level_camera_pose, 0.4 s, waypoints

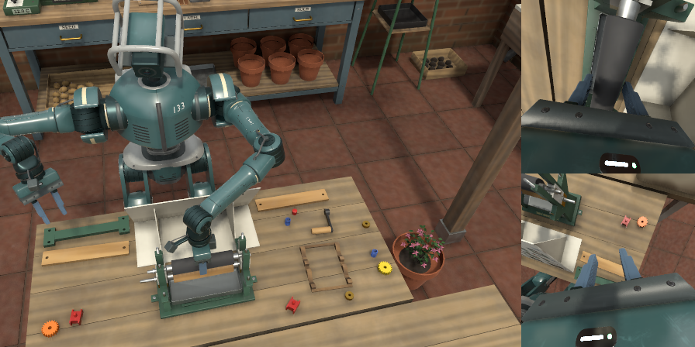R -525 1058 814, 29 91 -31, -73 1 -69, 40. L -118 1211 770, 1 100 0, -24 0 97, 54. Base. Camera 1372, 4 73 69, 100 -5 0
R369765454529591469427501431040 L470803443501600500476500597054 B500500500

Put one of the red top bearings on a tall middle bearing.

R369765454530590469427500432040 L473788443501600500476500597054
